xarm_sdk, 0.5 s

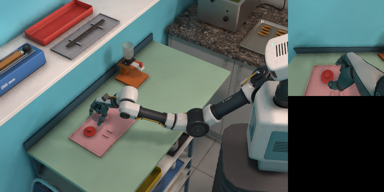R 716 -181 994, 42 37 -83, 66 -75 0, 39, tips 15 10 125, 15 84 126, 6 44 74, -10 40 66, -22 39 60. Base. Camera 333 899 2244, 10 -70 -71, -99 -12 -2
arm.set_servo_cartesian([715.6, -181.1, 994.2, 179.8, -34.3, 41.8])
arm.set_gripper_position(345)
arm.move_thumb(15.2, 9.6, 124.7)
arm.move_index(15.1, 83.5, 125.5)
arm.move_middle(6.0, 43.6, 73.9)
arm.move_ring(-9.7, 40.1, 65.8)
arm.move_little(-21.7, 39.2, 59.8)
base.move(0.0, 0.0, 0.0)

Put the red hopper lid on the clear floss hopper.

arm.set_servo_cartesian([731.9, -166.0, 964.4, 180.2, -34.8, 41.6])
arm.set_gripper_position(244)
arm.move_thumb(15.2, 17.0, 124.7)
arm.move_index(15.2, 73.7, 125.6)
arm.move_middle(6.0, 43.6, 74.0)
arm.move_little(-21.6, 39.2, 59.9)
base.move(0.0, -0.1, 0.0)
